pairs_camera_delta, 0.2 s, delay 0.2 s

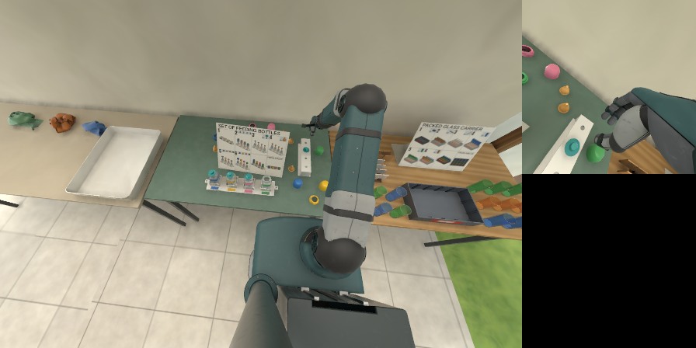R 292 -242 1000, 0 47 88, 19 -87 46, 28, tips 15 25 125, 24 68 126, 6 68 125. Base. Camera 1003, 0 -47 -88

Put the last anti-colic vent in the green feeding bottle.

position x=+6 y=+11 z=+22 rotation rx=+0.5 ry=+0.5 rz=+0.2 grip=+1 thumb thumb_x=+0 thumb_y=+0 thumb_z=+0 index index_x=+0 index_y=+1 index_z=+0 middle middle_x=+0 middle_y=+0 middle_z=+0 | base forward=+0 left=+0 turn_left=+0.0
